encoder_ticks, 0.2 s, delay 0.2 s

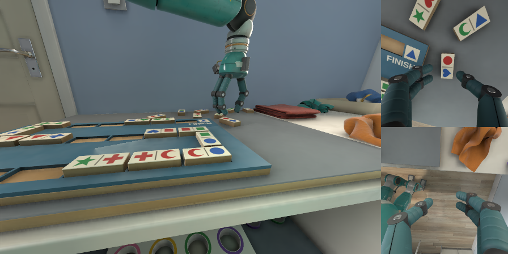R joints 126 120 -65 125 -60 107 -73, 335 -388 217, -1 0 -100, 37 -93 0, 44, tips 0 -31 146, 12 30 146, -12 30 147. L joints 131 24 -87 60 -77 87 8, 575 -72 66, 0 1 -100, 58 -82 -1, 45, tips 0 31 146, 12 -30 147, -12 -30 147. Torso joints 320. Base. Head 6 17. Camera 181 9 126, 95 10 -30, 10 -100 0
3484,3416,1303,3470,1368,3265,1223,44,0,-31,146,12,30,146,-12,30,147,3539,2321,1061,2729,1177,3033,2144,45,0,31,146,12,-30,147,-12,-30,147,320,0,0,2048,2113,2244

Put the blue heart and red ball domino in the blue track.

3484,3417,1303,3470,1369,3264,1222,44,0,-31,146,12,30,146,-12,30,147,3527,2302,1053,2700,1166,3021,2138,45,0,31,146,12,-30,147,-12,-30,147,320,0,0,2048,2112,2244
